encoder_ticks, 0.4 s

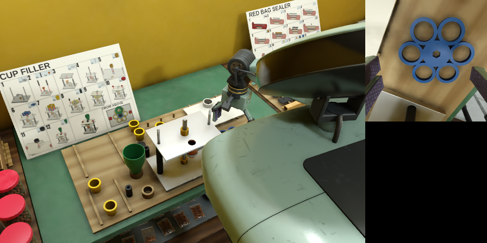R joints 80 98 -80 116 -78 95 -87, 628 -156 84, 0 1 -100, -83 -56 0, 108. Torso joints 617. Base. Camera -91 338 864, 68 -29 -67, -38 -93 2
2958,3159,1135,3365,1156,3133,1058,108,617,0,0,2048

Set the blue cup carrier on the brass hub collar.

2961,3147,1115,3374,1133,3119,1059,108,617,0,0,2048
